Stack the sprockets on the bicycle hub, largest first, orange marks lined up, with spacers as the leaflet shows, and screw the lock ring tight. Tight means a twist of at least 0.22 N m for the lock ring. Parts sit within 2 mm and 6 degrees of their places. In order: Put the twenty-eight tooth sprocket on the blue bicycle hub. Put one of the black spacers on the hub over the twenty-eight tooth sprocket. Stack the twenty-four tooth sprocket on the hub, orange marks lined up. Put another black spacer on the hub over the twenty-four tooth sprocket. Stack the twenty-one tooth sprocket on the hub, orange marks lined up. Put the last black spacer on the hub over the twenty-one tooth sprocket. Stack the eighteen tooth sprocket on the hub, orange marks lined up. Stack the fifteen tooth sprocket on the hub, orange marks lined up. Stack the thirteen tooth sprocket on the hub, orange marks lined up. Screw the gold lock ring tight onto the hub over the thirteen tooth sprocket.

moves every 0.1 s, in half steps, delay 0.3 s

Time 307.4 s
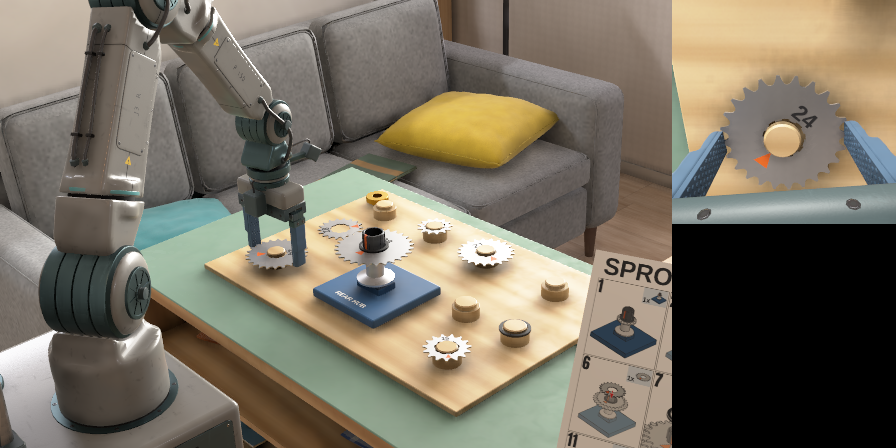C526 R462704639500600500570500429097e429580590

R500488500
R502474498500498500500
R508450492500490498500
R521430481500482498500
R545416464500470500500
R568414445500462500500
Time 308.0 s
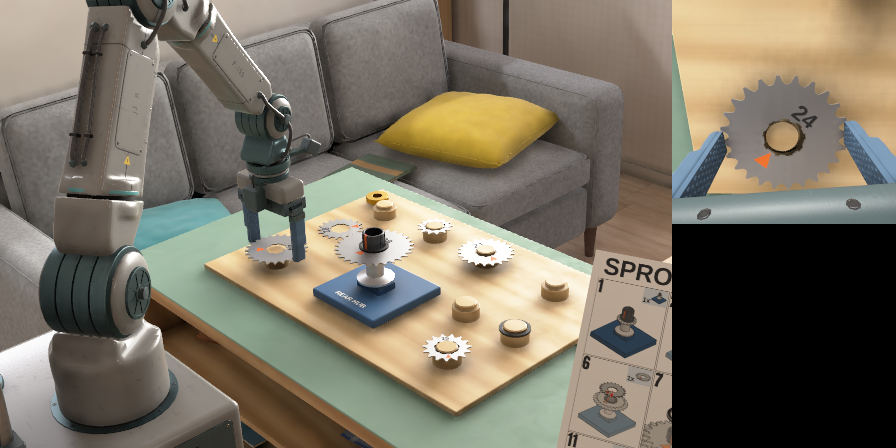C526 R462701639500600500571500429097e429579589

R587424431500454500500
R591436423500452500500
R597452420498450500500
R599466420498454498500
R593484426498460498500
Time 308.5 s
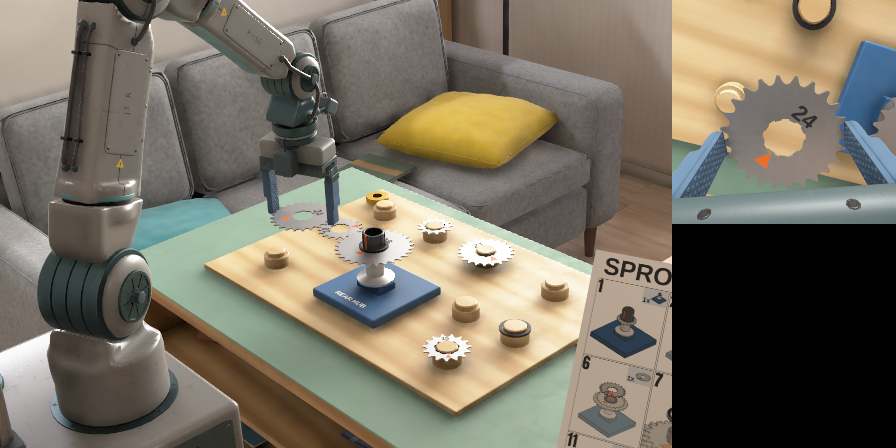C526 R477681627500600501589500454097e430572574

R579500435500470500500
R552514456500480500500
R529520477500488500500e514506511
R508516494
hold
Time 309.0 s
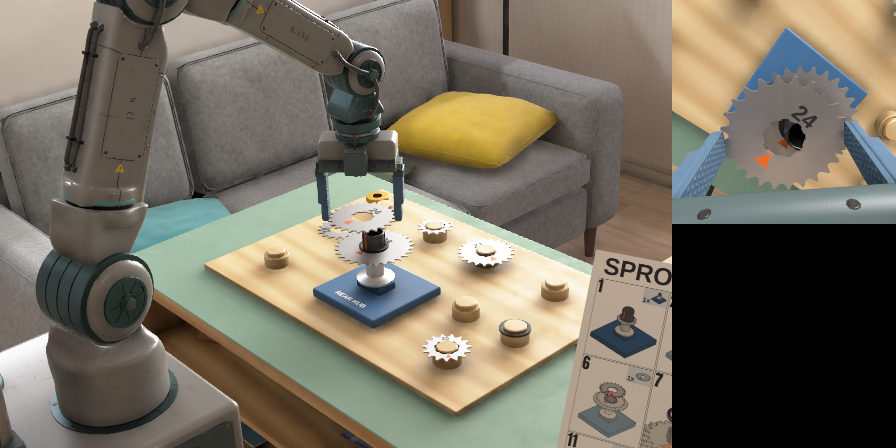C526 R499676609499600501599501486097e436571566

hold
R500498498
hold
R500500500
R500504500
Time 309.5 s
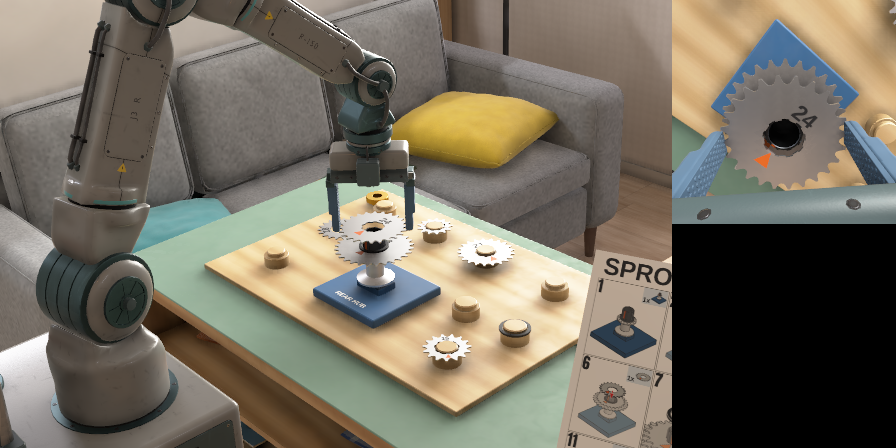C526 R501679607500600500599500490097e439572568

R500508500
R500508500
R500506500
hold
R500504498
R500504498
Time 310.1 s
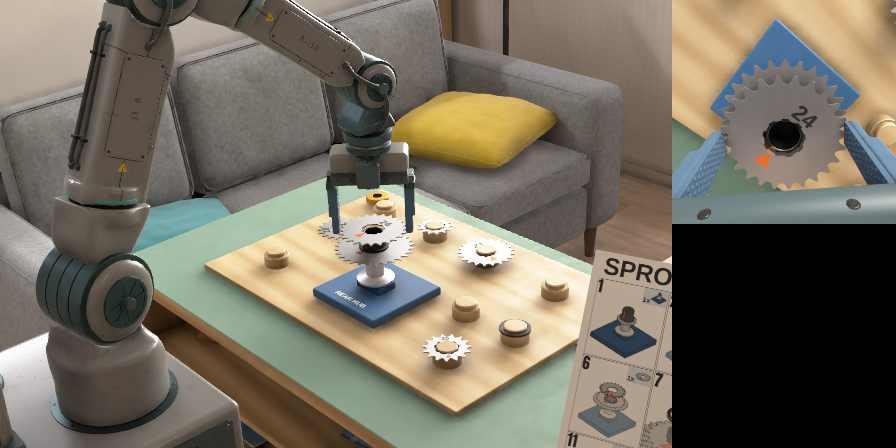C526 R501680607500600500599500490097e439573569

R500506500
R500508500
R500510500
R500512500
R500512500
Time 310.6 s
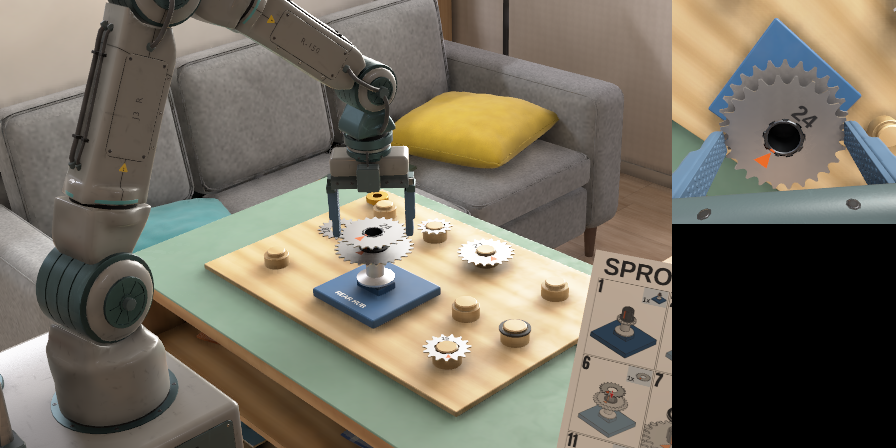C526 R501681607500600500599501490097e439573569

R500512500
R500510498
R500508500
R500506500
R500504500
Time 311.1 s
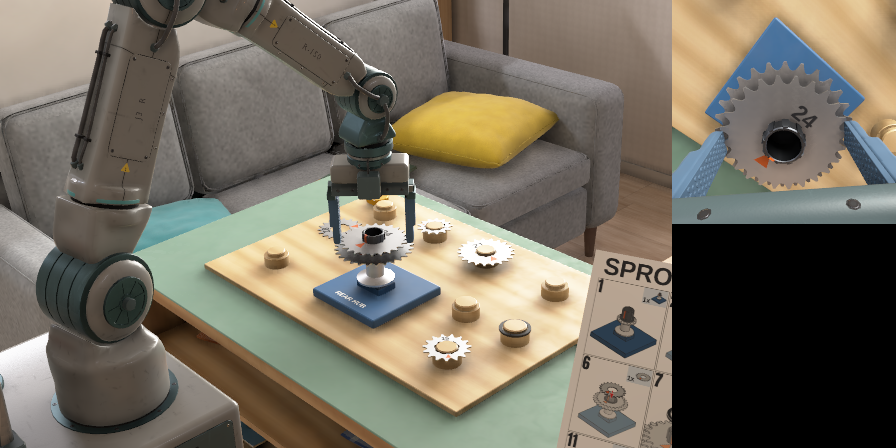C526 R501684607500600500599500490097e441574570

hold
R500500500
R500500500
hold
hold
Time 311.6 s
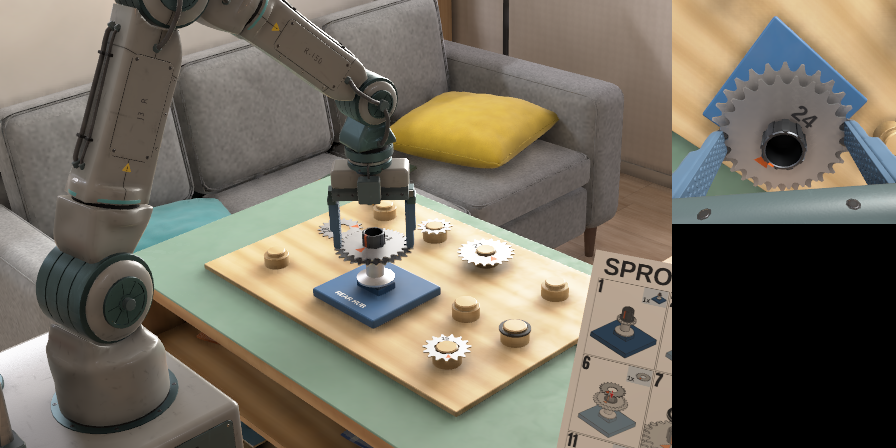C526 R501686607500600500599500490097e441574571

R500500500500500500511
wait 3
R498494502
R498486506
R497478526
R494478554
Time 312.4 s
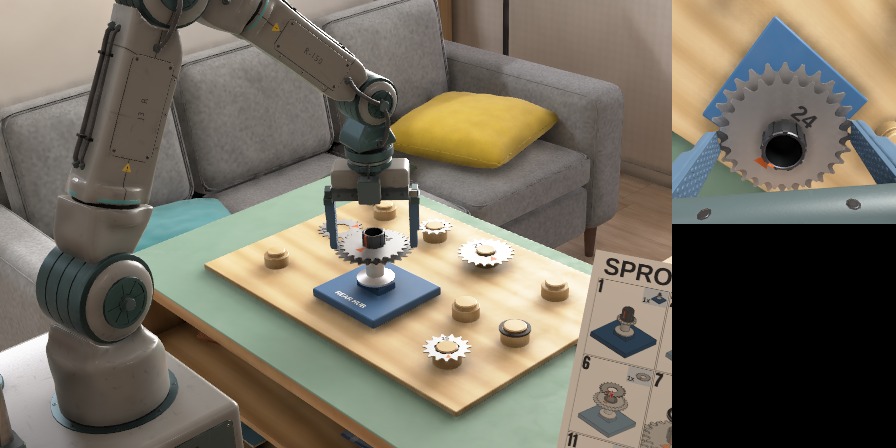C526 R501686607500600500599500490108e441574571

R489488584500500500475
R486506608
R485524620500500500460
R487542620500500500475
R488554604
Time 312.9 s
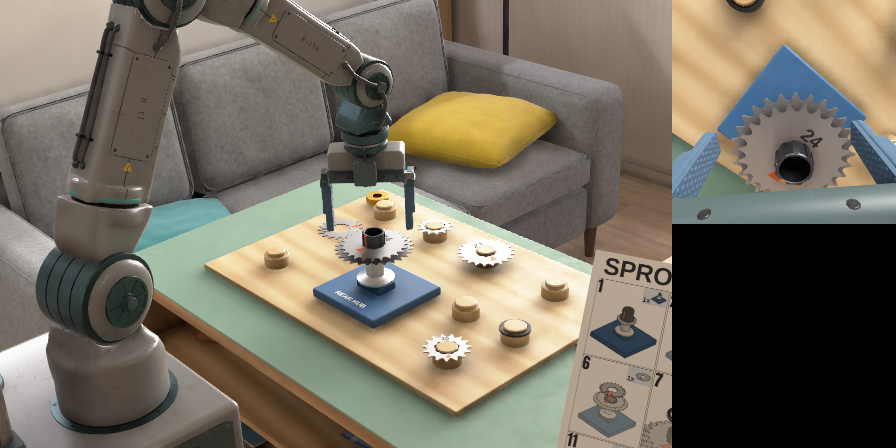C526 R500682617500600500599500490102e441575574

R489562578
R492556550
R497544526
R500526508
hold
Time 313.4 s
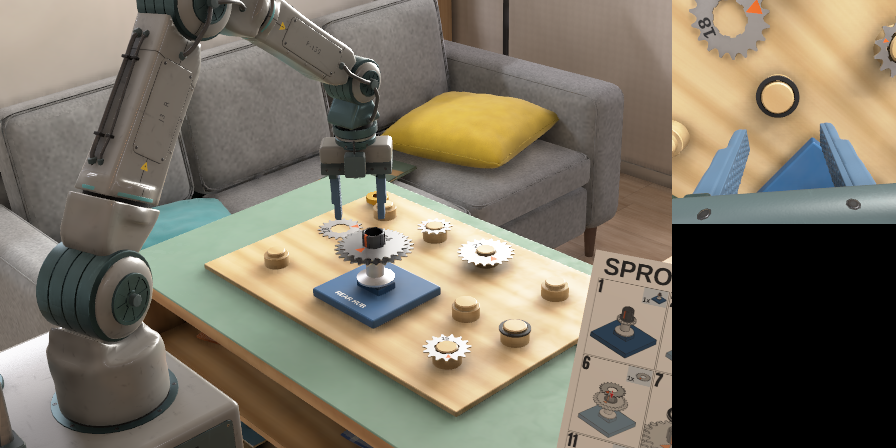C526 R497692644500600500599500490058e445585591

R500502498
hold
hold
R500510500
R500518500
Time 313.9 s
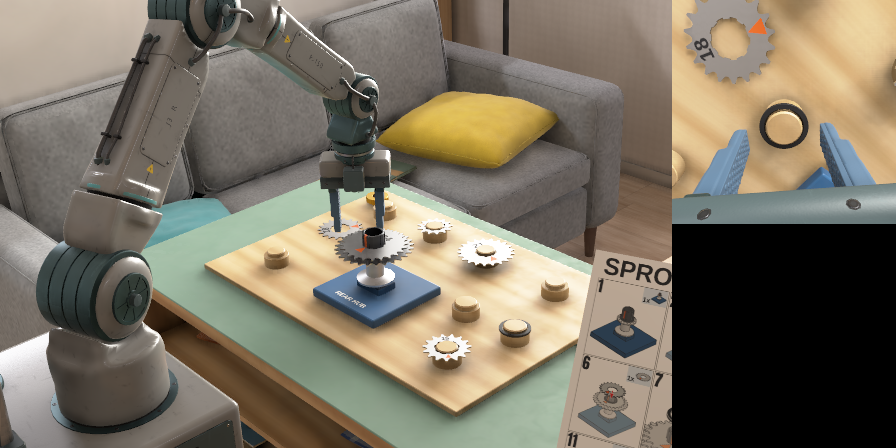C526 R496699647500600500599500490058e447589595

R500524500
R502522500500500500493
R500516498
R500508500500500500460
R500502500500500500460
R500502500500500500490
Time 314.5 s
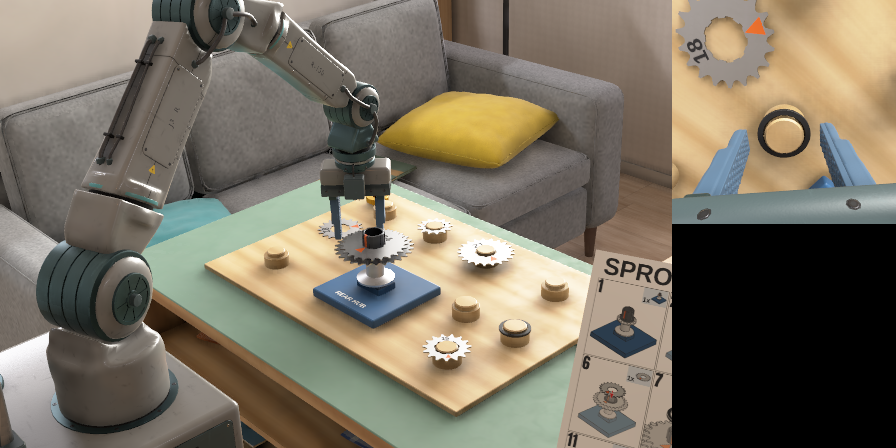C526 R496702647500600500599500490058e448590596

R500502500500500500490
R500500500500500500490
R500490500
R500474496
R503448484500496498500
R505428464500490500500
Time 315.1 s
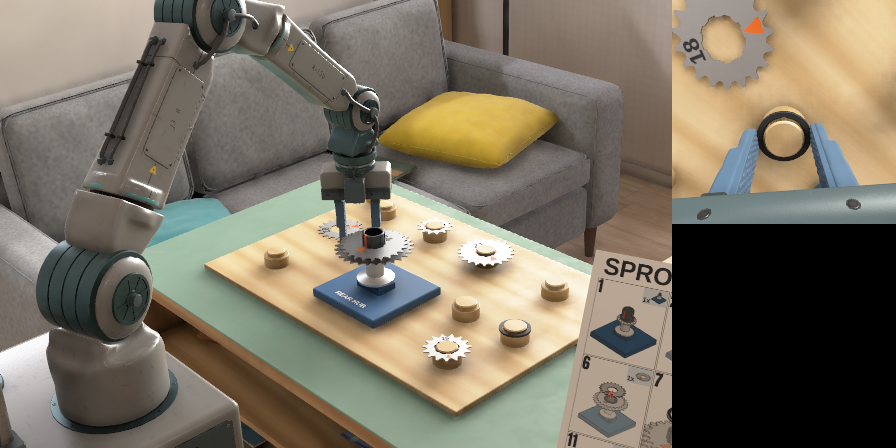C526 R496703647500600500599500490042e449591597

R509414434500484500500
R512412406500480500500
R512420386498478500500
R515434380498478500500
R514456384498480500500
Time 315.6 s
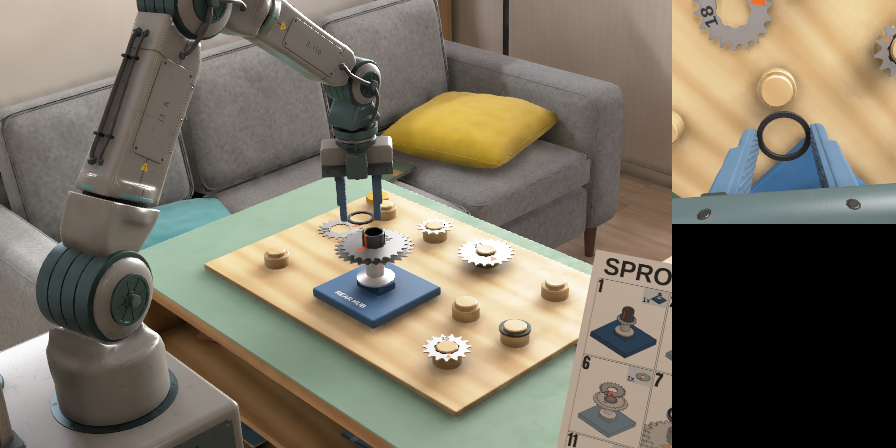C526 R497688638500600500600500498042e445583588

R512478398498484500500
R509500430498490500500
R505516462500494500500
R503516486
hold
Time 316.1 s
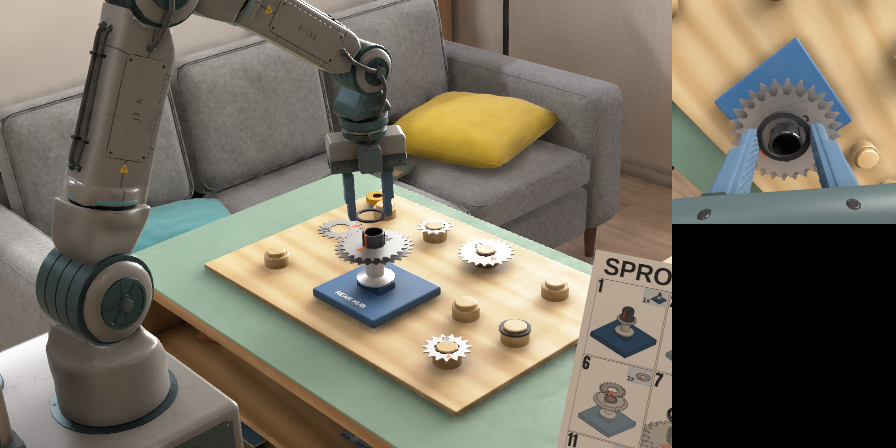C526 R500676610500600500599500514042e439572568

hold
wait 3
R500504500
R502508500
R502508500
R500506500
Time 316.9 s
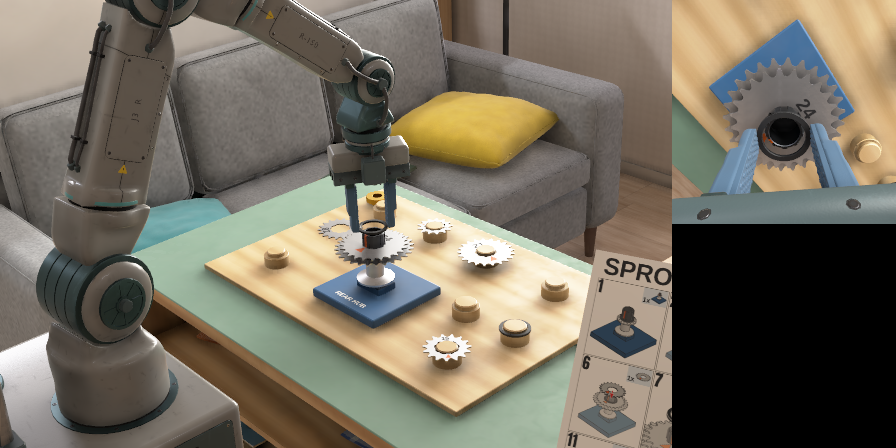C526 R501678607500600500599500516042e439572566

R498504500
R498504500
R500504500
R500508500e500504510
R500510500
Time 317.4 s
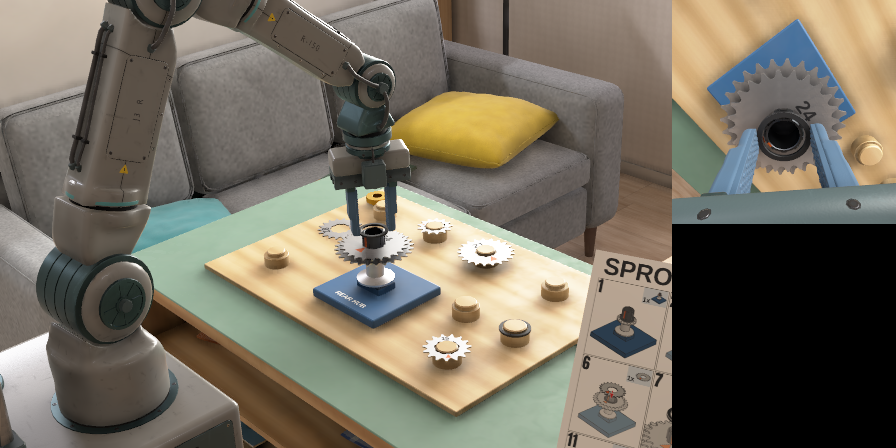C526 R501680607500600500599500516042e440572566

R500512500
R500512500
R500512500
R500512500
R500510500
